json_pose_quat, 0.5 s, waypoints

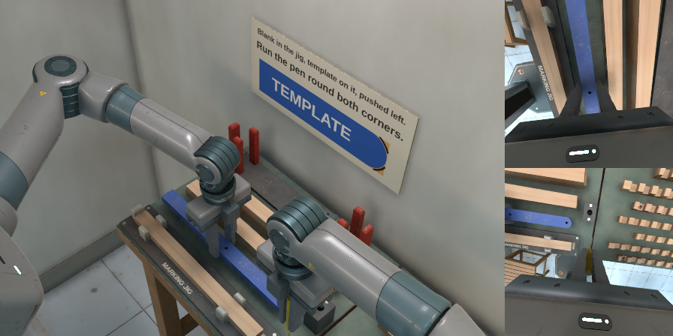R 481 -59 936, 0 0 -100, 0 -100 0, 12. L 538 203 838, 0 1 -100, 100 0 0, 33. Base. Camera 86 -416 1861, 46 52 -72, 75 -66 -1
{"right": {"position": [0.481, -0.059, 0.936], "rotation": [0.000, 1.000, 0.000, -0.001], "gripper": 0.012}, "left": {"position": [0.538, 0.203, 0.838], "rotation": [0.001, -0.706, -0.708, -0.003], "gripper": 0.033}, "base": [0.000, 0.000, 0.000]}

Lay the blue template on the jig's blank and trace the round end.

{"right": {"position": [0.481, -0.059, 0.937], "rotation": [-0.001, 1.000, 0.000, -0.001], "gripper": 0.000}, "left": {"position": [0.467, 0.202, 0.869], "rotation": [-0.002, -0.707, -0.707, -0.001], "gripper": 0.000}, "base": [0.000, -0.001, 0.000]}
